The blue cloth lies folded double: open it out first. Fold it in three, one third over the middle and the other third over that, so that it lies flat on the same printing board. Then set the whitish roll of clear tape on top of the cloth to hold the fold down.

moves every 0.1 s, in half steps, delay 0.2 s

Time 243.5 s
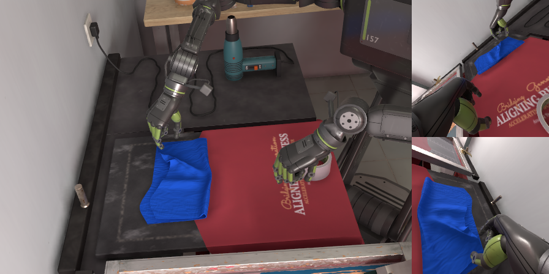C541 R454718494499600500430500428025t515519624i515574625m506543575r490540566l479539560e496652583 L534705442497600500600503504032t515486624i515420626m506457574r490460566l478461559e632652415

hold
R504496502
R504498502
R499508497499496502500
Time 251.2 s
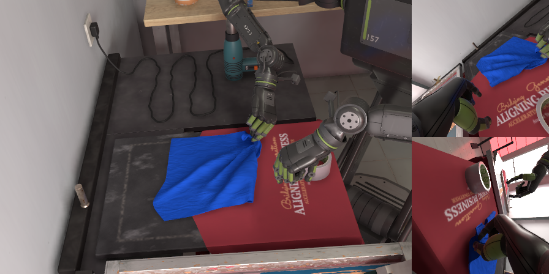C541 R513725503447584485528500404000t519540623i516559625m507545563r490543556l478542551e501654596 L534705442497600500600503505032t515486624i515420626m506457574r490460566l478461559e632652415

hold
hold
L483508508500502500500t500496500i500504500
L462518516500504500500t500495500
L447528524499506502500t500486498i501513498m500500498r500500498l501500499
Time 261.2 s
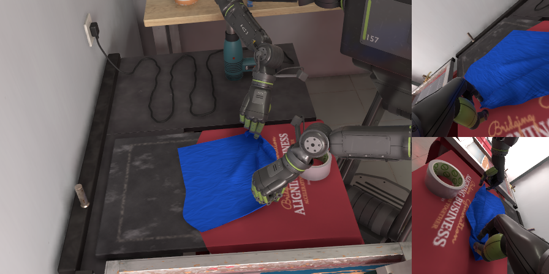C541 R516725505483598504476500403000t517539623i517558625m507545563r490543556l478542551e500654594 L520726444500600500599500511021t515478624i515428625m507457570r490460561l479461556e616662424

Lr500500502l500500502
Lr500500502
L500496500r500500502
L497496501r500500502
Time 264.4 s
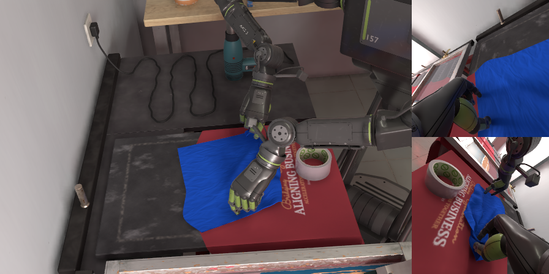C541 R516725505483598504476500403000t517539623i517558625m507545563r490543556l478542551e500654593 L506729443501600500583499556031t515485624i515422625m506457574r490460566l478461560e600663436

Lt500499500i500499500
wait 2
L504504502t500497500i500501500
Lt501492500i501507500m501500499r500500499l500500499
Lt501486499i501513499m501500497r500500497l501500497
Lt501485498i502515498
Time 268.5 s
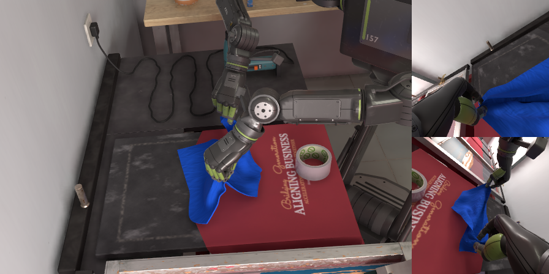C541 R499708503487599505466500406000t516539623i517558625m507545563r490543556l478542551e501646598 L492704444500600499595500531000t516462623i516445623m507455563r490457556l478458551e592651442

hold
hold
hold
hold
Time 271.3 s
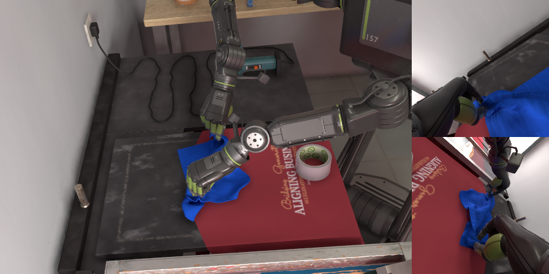C541 R490723503487599505466500406000t516539623i517558625m507545563r490543556l478542551e500650596 L476722449475597495594526524000t517462623i517445624m507455563r490457556l478458551e586665456

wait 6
Lt500490496i501510496
Lt499500499i500500499m500500502r500501502l500501501
Lt498515501i498485501m500501504r500502506l500501503
Lt498523501i498477501m499500507l501502507
Lt498522501i498478501m499501505l501502507
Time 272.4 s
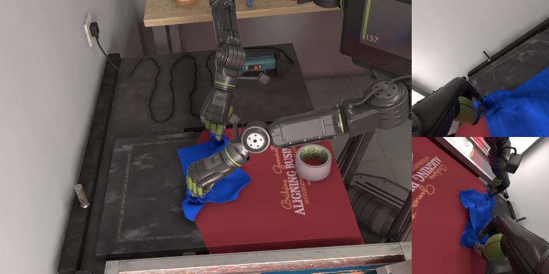C541 R490723503487599505466500406000t516539623i517558625m507545563r490543556l478542551e500650596 L476722449475597494594526523000t517462623i517445624m507455563r490457556l478459551e586665456

Lt500513500r500500502
Li500496500m500500505r500500502
Lr500500502
Lr500500502
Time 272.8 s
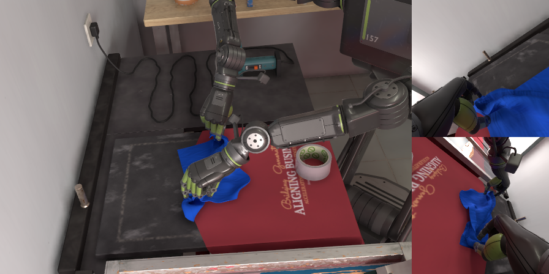C541 R490723502487599505466500406000t516539623i517558625m507545563r490543556l478542551e500650596 L476722449475597494594526523031t515485624i515421625m506456570r490459562l479461559e586665456

Lr500500502
L506496501t500499500
L508496502r500500502
L511492501
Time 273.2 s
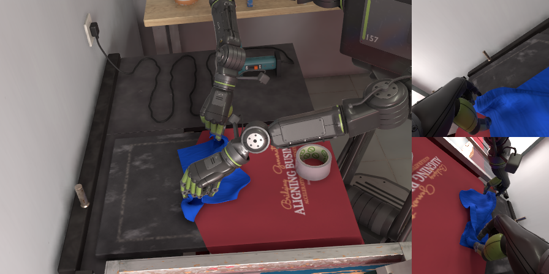C541 R490723503487599505466500406000t516539623i517558625m507545563r490543556l478542551e500650596 L476722449475597494594526523033t515486624i515420625m506456574r490459565l479461559e586665456

L513484500
L521474498
L525460498
L530454501501502498500
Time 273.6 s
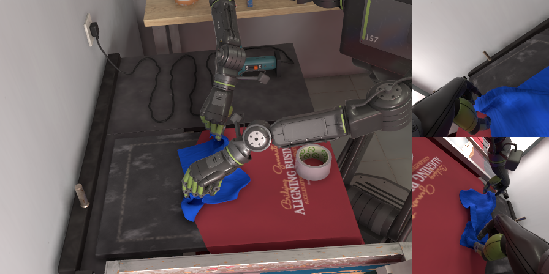C541 R490723503487599505466500406000t516539623i517558625m507545563r490543556l478542551e500650596 L478720449475597494594526523032t515486624i515420625m506456574r490459566l479461559e589663450

L542470513502510490500
L553492520502516481500
L554508522504518478500
L548514520504520478500
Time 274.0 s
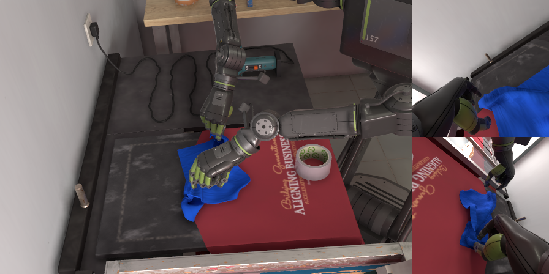C541 R490723502487599505466500406000t516539623i517558625m507545563r490543556l478542551e500650596 L485714450479598496596521519032t515486624i515420625m506456574r490459566l479461559e594658441

L539520516503518479500
L528518511503514484500
L516510508502508490500
hold
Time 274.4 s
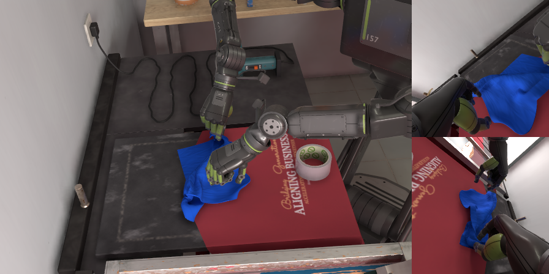C541 R490723503487599505466500406000t516539623i517558625m507545563r490543556l478542551e500650596 L495718454494600499600506506032t515486624i515420625m506456574r490459566l479461559e596658439

hold
hold
Lt500498500i500502500
L502508501t500496500i500504500r500500499
L503524503t500499500i500501500
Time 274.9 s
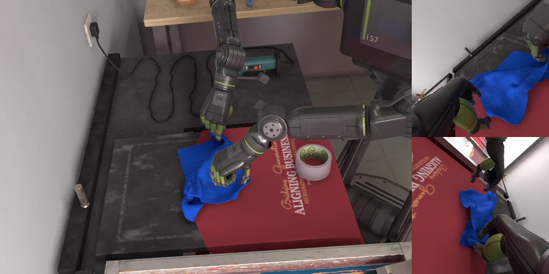C541 R490723503487599505466500406000t516539623i517558625m507545563r490543556l478542551e500650596 L496718454498600500600502504032t515486624i515420625m506456574r490459566l479461559e596658439

L505530504500498500500i500501500
L505528504t500501500
L504526502499498502500
L504524502r500500501
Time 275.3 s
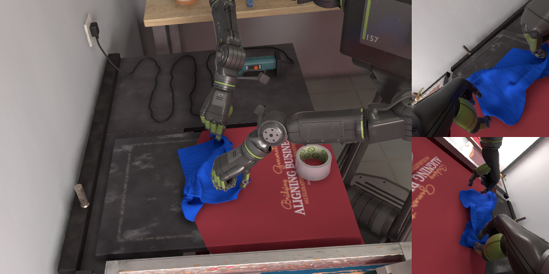C541 R490723503487599505466500406000t516539623i517558625m507545563r490543556l478542551e500650596 L496725455498600500600502505030t515484624i515423626m506456574r490459566l479461559e595661440

L504516502
L504508502
L502502501
L502502501
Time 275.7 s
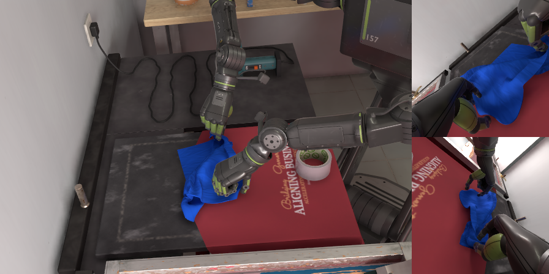C541 R490723502487599505466500406000t516539623i517558625m507545563r490543556l478542551e500650596 L496729455497600500600503505030t515484624i515423626m506456574r490459566l479461559e595663441

hold
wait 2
L504502500i500499500
L504502500499500502500
L504502500
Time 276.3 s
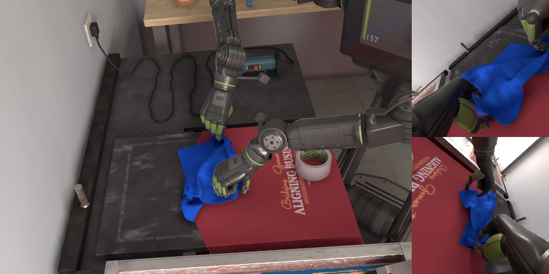C541 R490723503487599505466500406000t516539623i517558625m507545563r490543556l478542551e500650596 L496729455497600500600503505029t515484624i515423625m506456574r490459566l479461559e595664441

hold
L504502500500500500500
hold
hold
Lt500499500i500501500
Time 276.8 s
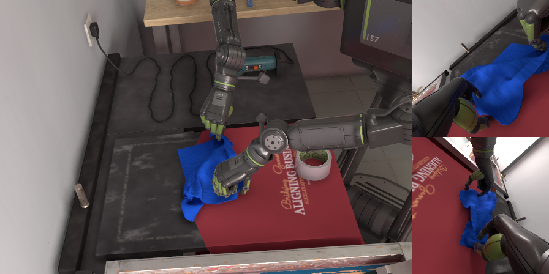C541 R490723503487599505466500406000t516539623i517558625m507545563r490543556l478542551e500650596 L496729455495600499600505505029t515484624i515423625m506456574r490459566l479461559e596664441

L503504499t500494500i501506500m500500499r500500499
Lt500488499i501512499m500500497r500500497l500500498
Lt501484498i502515498l501500497
Lt501486497i501515497m500500497r500500497
Lt501489498i502514497m500500497r500500497l501499497
Lt500493499i501511498m500500497
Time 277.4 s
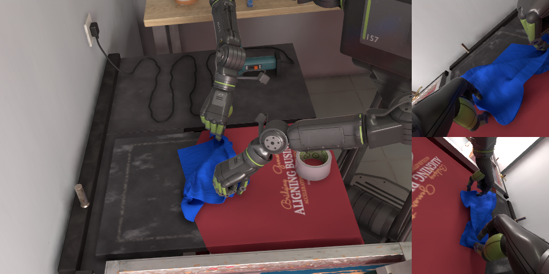C541 R490723503487599505466500406000t516539623i517558625m507545563r490543556l478542551e500650596 L496729455495600499600505505011t516470623i516433624m506456571r490459563l479461557e596664441

L506502501t500495499i501508498m500500497r500500497l500500498
Lt500495499i500507498m500500497r499500497l500500498
L506504501t500495499i500507498m500500497l500500498
Li500506499m500500497r500499497l500499498
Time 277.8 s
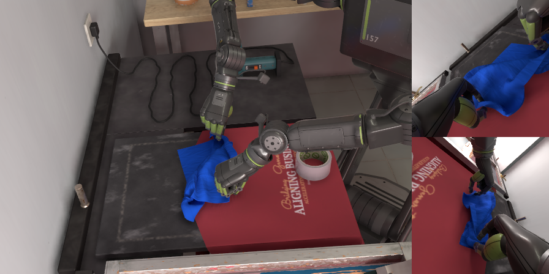C541 R490723502487599505466500406000t516539623i517558625m507545563r490543556l478542551e500650596 L496730455495600499600505505000t516463621i517441622m506456567r490460560l479461554e596664441

L504502500500500500500t500498500i501504500m500500497
L504504500t500501501i500502501m500499498r500499498l500499499
Lt500502501i500500501r499499499l500499499
Lt500498500i500503500m500499500
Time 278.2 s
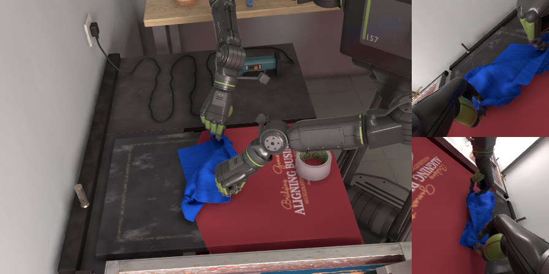C541 R490723503487599505466500406000t516539623i517558625m507545563r490543556l478542551e500650596 L496730455495600500600505505000t516463622i516443623m506456563r490459557l479459552e596664441

Lt500493498i501507498r500499499
Lt500492498i501508498
Lt500492498i501509497r500499499l500499500
hold
L507504499t500492498
hold
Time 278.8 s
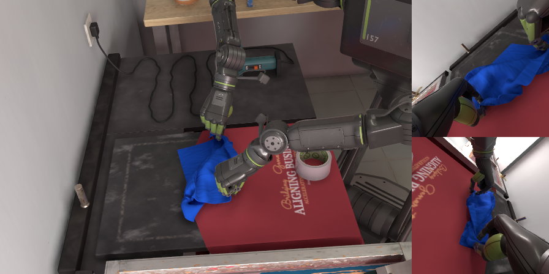C541 R490723503487599505466500406000t516539623i517558625m507545563r490543556l478542551e500650596 L496729455495600500600505505000t516461623i516444624m506455563r490457556l478458551e596664441

Li501510497
Lt500492497
Li502510497
hold
R504496500 L509502500t501491497i502510496
R509488500 L514484498500498496500t500491497m500500499e505498494
R513480500 L523464493502496492500
R522476501499498502500 L532448488502494492500
R530474501499496502500 L542442486501494494500
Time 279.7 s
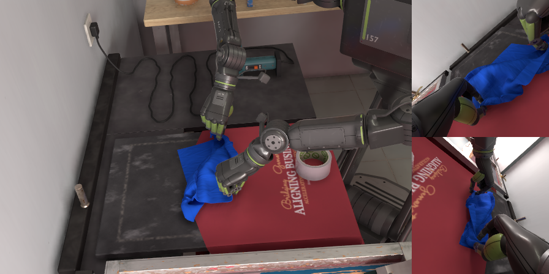C541 R490722502487599505466500406000t516539623i517558625m507545563r490543556l478542551e500650596 L497729455496600499600504506000t516461623i517444624m506455563r490457556l478458551e596664440

R537474501 L550448481502494496500
R541476501500496500500 L556456479501494498500
R543482502 L558464478500494500500
R545490503500496500500 L563470478500494500500
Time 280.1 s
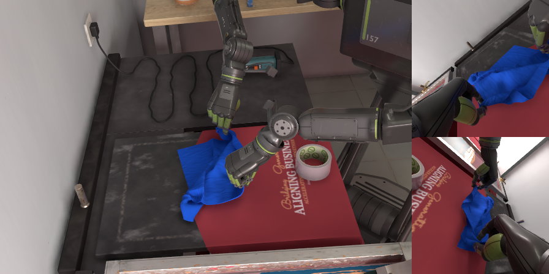C541 R497716503486599504468500405000t516539623i517558625m507545563r490543556l478542551e501649598 L507717451500600500599500511000t516462623i517444624m506455562r490457556l478458551e605656429

R547498502 L566488480501494498500
R550506501501498498500 L567504483501494498500
R548518500502496501500e491504481 L567522484500494500500
R543526502 L560534488500494500500
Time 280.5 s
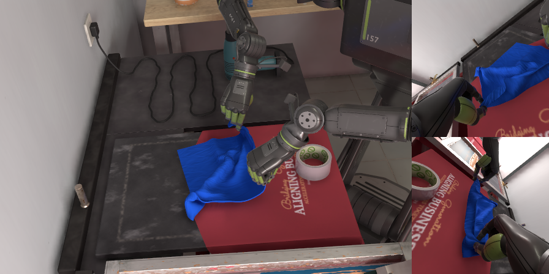C541 R505715503486599504470499405000t516539623i517558625m507545563r490543556l478542551e501649598 L519712447500600500599500515000t516461623i517445624m506455562r490457556l478458551e614653423

R537530501 L550542492501494498500
R527532504 L537546495
R519526502 L526540496500498500500
R513518501 L517532497
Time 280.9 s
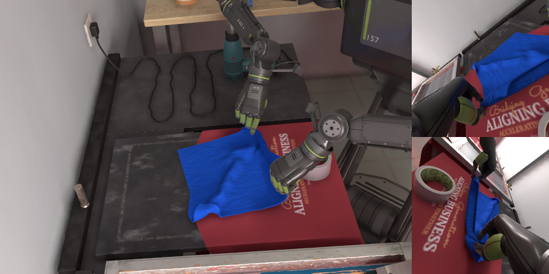C541 R515721503486599504472500404000t516539623i517558625m507545563r490543556l478542551e499652593 L532720444501600500598499520000t516461623i517445624m506455562r490457556l478458551e626658418

R506508501 L509516500
hold
hold
hold
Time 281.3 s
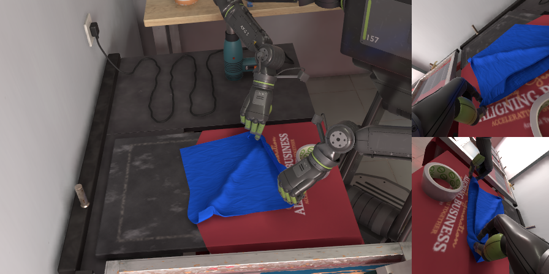C541 R517725503486599504472500404000t516539623i517558625m507545563r490543556l478542551e499654592 L535726444501600501598499521000t516461623i517445624m506455562r490457556l478458551e628660418

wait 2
L503498499
hold
L510496502500496500500
R500498500501498498500 L522494506500492500500
R497498497 L529492509499492502500
R497498497 L531492510497490501500
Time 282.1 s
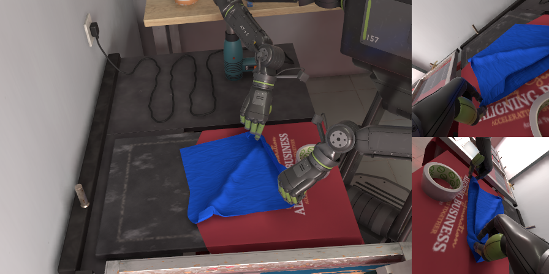C541 R517725503486599504472500404000t516539623i517558625m507545563r490543556l478542551e499654592 L536726444501600500597499523000t516461623i517445624m506455562r490457556l478458551e629661417

L523494508
R500496500
L504498500
hold
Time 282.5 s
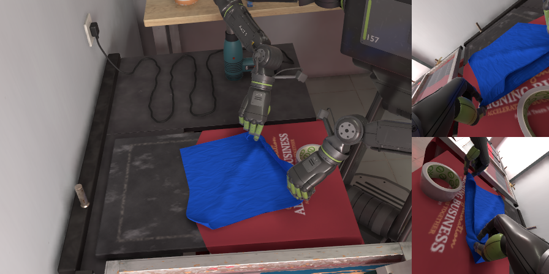C541 R516725503487599504473500404000t516539623i517558625m507545563r490543556l478542551e499654592 L541725446500600499596500528000t516461623i517445624m506455562r490457556l478458551e631661417

hold
R500492500499502497500 L488482497502500496500
R496486500498506495500 L473468492503500493500
R487482499498508495500 L459466488504500491500
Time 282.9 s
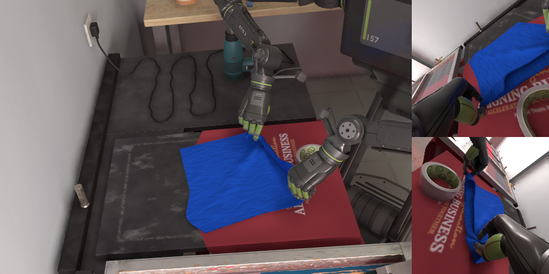C541 R516725503487599504472500404000t516539623i517558625m507545563r490543556l478542551e499653592 L541725445501600500596499528000t516461623i517445624m506455562r490457556l478458551e630660417

R484482497496510494500 L451470486505500489500
R480486495496510494500 L445478486504500486500
R477490494498510495500 L441490484504500486500
R472496494499510493500 L441502484504500486500
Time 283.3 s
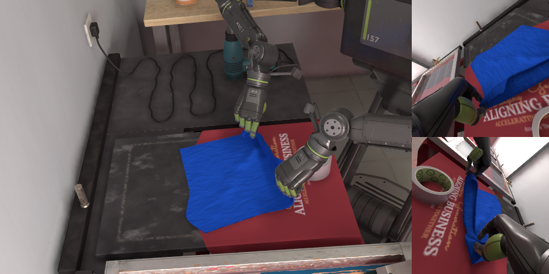C541 R513722502491600503467500406000t516539623i517558625m507545563r490543556l478542551e500652594 L533719443508600503596492527000t516462623i517445624m506455562r490457556l478458551e623655419

R468504492497512492500 L446510484503500488500
R470512493496512494500 L451520486502500492500
R474518495497510497500 L459528488501500494500
R480518495499508497500 L471528491503500495500
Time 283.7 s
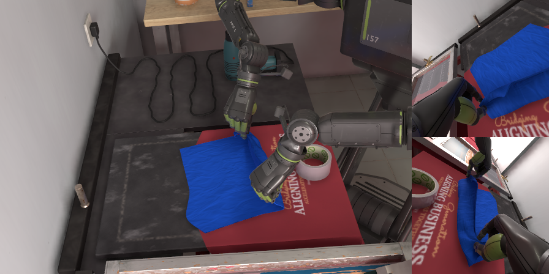C541 R506722500498600501458500409000t516539623i517558625m507545563r490543556l478542551e500652594 L518720440520598506594480527000t516462623i517445624m506455562r490457556l478458551e605656429

R486514496499506497500 L481520493
R495506497500504500500 L493510497
R500500500 L501502498
hold
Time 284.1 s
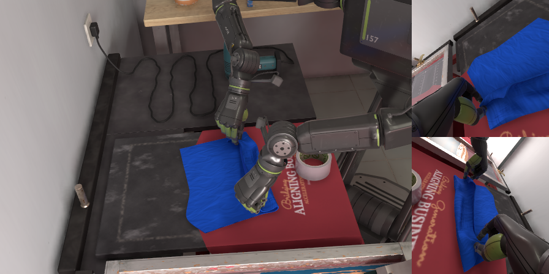C541 R502726500501600500454500411000t516539623i517558625m507545563r490543556l478542551e500653593 L512725439523597508593476526000t516462623i517445624m506455562r490457556l478458551e600659435

hold
hold
hold
hold
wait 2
